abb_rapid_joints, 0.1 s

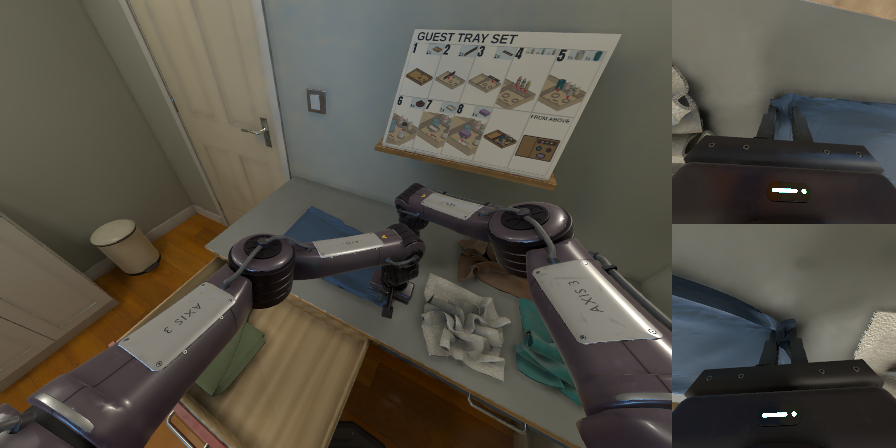R joints 86 15 -123 43 -64 29 -32, 611 -207 818, -9 10 -99, -42 -91 -6, 14. L joints 76 -18 -101 50 -72 -15 133, 485 -152 818, 17 -1 -99, 42 91 6, 21. Torso joints 740. Base. Head 0 43. Camera 139 -1 1456, 73 0 -68, 0 -100 0
T_ROB_R: MoveAbsJ [86.4,15.5,-123.3,42.8,-63.5,29.3,-31.9], vmax, fine, tool0;
T_ROB_R: g_MoveTo 14.0;
T_ROB_L: MoveAbsJ [75.7,-18.0,-100.6,50.2,-72.2,-15.5,132.7], vmax, fine, tool0;
T_ROB_L: g_MoveTo 20.8;
Set_torso [739.9];
Set_base [0.0,0.0,0.0];
Set_head [0.1,43.0];

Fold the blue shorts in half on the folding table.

T_ROB_R: MoveAbsJ [86.2,15.3,-123.5,42.4,-63.5,29.4,-32.0], vmax, fine, tool0;
T_ROB_R: g_MoveTo 12.7;
T_ROB_L: MoveAbsJ [75.6,-18.4,-100.7,49.5,-72.2,-15.3,132.4], vmax, fine, tool0;
T_ROB_L: g_MoveTo 10.8;
Set_base [0.0,-0.1,0.0];
